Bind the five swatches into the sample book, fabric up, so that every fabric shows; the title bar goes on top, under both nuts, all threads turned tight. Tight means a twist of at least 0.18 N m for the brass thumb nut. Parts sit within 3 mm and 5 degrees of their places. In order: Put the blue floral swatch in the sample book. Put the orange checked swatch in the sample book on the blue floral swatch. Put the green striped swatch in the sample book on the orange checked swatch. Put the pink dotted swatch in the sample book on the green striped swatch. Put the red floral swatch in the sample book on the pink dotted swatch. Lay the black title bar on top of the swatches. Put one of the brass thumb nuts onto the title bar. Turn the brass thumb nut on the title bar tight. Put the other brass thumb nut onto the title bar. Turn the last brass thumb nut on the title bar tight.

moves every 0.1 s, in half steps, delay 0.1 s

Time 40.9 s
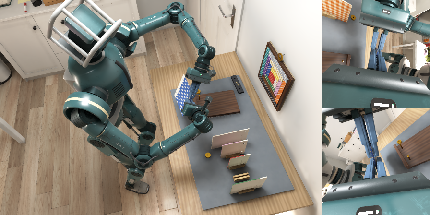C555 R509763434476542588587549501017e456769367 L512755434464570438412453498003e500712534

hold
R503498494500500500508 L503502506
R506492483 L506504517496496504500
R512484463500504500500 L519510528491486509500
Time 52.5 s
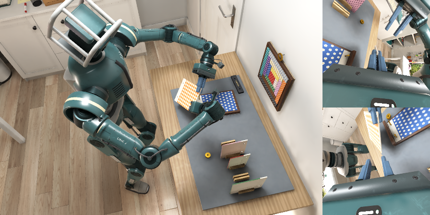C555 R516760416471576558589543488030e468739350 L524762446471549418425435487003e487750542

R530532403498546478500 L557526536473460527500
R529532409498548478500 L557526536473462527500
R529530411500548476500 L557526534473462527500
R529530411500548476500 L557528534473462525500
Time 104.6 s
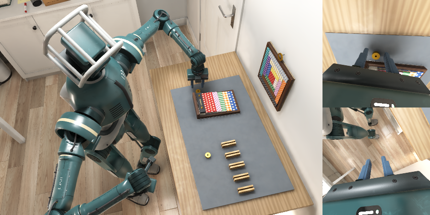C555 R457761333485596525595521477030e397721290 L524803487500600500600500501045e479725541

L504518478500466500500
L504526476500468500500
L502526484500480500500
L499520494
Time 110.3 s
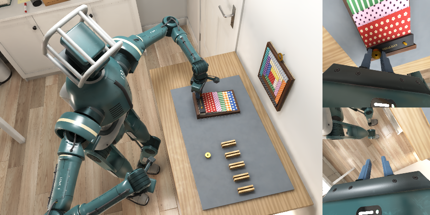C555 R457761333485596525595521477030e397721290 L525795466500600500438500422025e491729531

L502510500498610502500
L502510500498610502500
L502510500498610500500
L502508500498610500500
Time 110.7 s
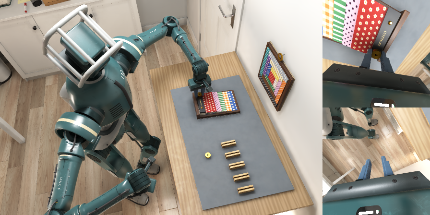C555 R457761333485596525595521477030e397721290 L525795466500600500401500483025e491729531

L502508500498610502500
L502508500500610502500e504494498
L502508498500610500500e504494498
L500508498498610500500e502496498
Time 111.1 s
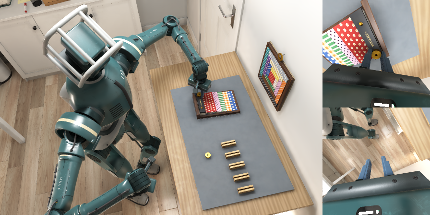C555 R457761333485596525595521477030e397721290 L525795466500600500428500569025e492728531

L500508498498610502500
L500508500498610502500
L500508500498610500500
L500508500498610500500
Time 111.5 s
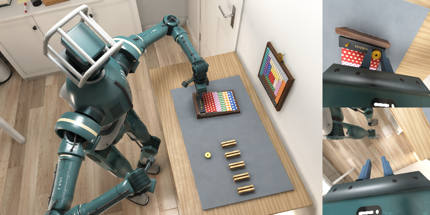C555 R457761333485596525595521477030e397721290 L525795466500600500492500600025e492728531

L500508500498610502500
L500508500500602502500
L500508500500564500500
L500508500500524500500
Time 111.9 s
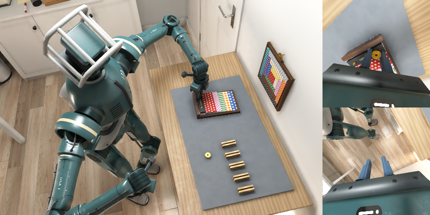C555 R457761333485596525595521477030e397721290 L525795466500600500565500576025e492727531

hold
hold
L500508500500500500510
L500508500500500500508
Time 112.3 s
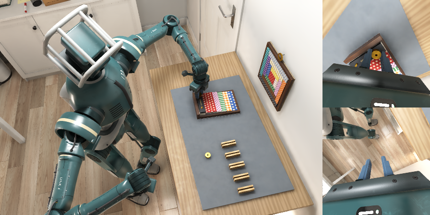C555 R457761333485596525595521477030e397721290 L525795466500600500567499574025e492727531

hold
hold
L500500500500492500500
L500500500500452500500e502496498
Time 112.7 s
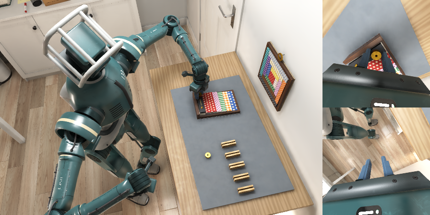C555 R457761333485596525595521477030e397721290 L525796466500600500565500576033e492728531

L500500500500408500500
L500498500500390500500
L500500500502388500500
L500500500502386500500
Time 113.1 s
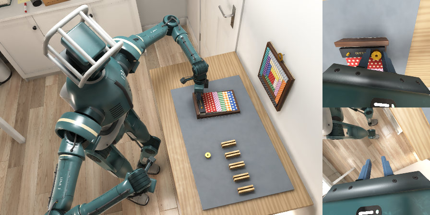C555 R457761333485596525595521477030e397721290 L525796466500600500504500600033e492728531

L500500500502386500500
L500502500502386498500e500500500
L500500500500386498500
L500500498500386500500
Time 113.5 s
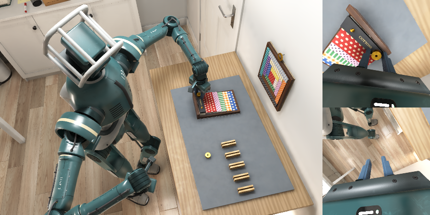C555 R457761333485596525595521477030e397721290 L525796466500600500419500559033e492729531

L500500500502386500500
L500500500502386500500
L500500500500386500500e500498500
L498502500502386500500
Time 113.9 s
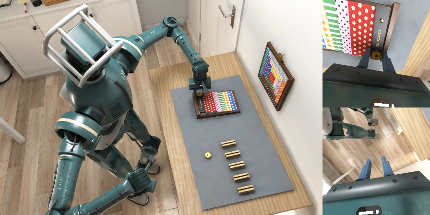C555 R457761333485596525595521477030e397721290 L525796466500600500403500476033e491730531

L500500500502386500500
L500500500500386500500
L500500502502386500500
L500500500502386498500
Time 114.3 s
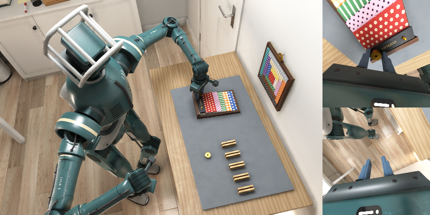C555 R457761333485596525595521477030e397721290 L525796466500600500446500416033e491730531

L500502498502386498500e500502500
L500500500500386500500
L500500500500386500500
L500500500502386500500
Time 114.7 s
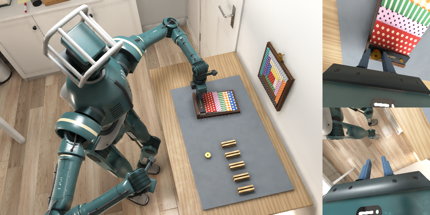C555 R457761333485596525595521477030e397721290 L525796466500600500530500405033e491731531

L500500500502386500500e500502500
L500500500502386498500
L500500500502394498484
L500500500500434500500
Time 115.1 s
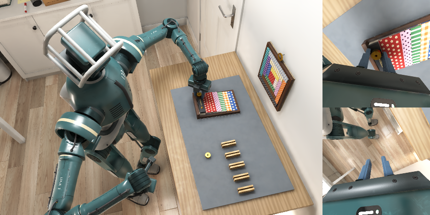C555 R457761333485596525595521477030e397721290 L525796466500600501595500470029e491733531

hold
hold
L500500500500508500500
L500500500500548500500
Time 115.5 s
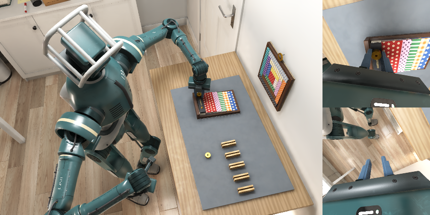C555 R457761333485596525595521477030e397721290 L525796466500600500597500477025e491733531

L500500500498592500500e502490500
L500500500498612500500
L500500500498614500500
L500500500498614502500
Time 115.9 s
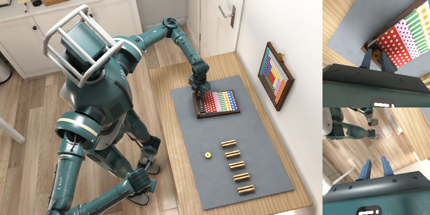C555 R457761333485596525595521477030e397721290 L525796466500600500562500422025e491731531

L502500500498614502500
L502500500498614500500
L502500500498614500500
L502500498498616500500e504488500
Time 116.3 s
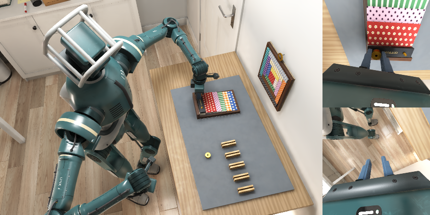C555 R457761333485596525595521477030e397721290 L525796466500600500480500402025e491731531

L502500498498616500500
L502500498498614502500
L500500498498614502500
L500500498498614502500
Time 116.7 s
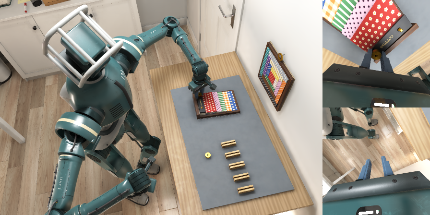C555 R457761333485596525595521477030e397721290 L525797466500600501407501463025e492730531

L500498498498614502500
L500498498498616502500
L500498498498616502500
L500498498498614502500e502492500
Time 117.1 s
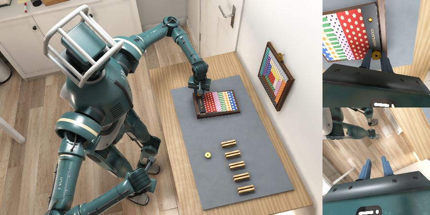C555 R457761333485596525595521477030e397721290 L525797466501600501412500548025e492729531

L500498498498614502500
L498498498498614502500
L498498498498614502500
L498498498498614502500
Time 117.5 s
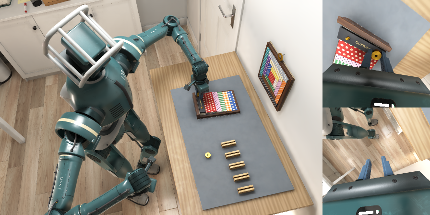C555 R457761333485596525595521477030e397721290 L525797466500600500469500595025e492728531

L498498500498616502500
L498498500498616502500e502490500
L500498500498606500500
L500498500498566500500
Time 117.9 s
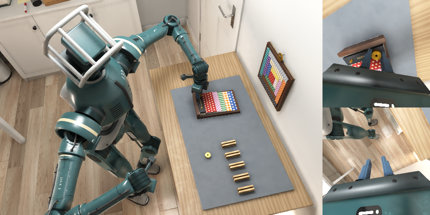C555 R457761333485596525595521477030e397721290 L525797466500600500553500585025e492728531

hold
hold
L500498500500500500500
hold
L500498500500500500510
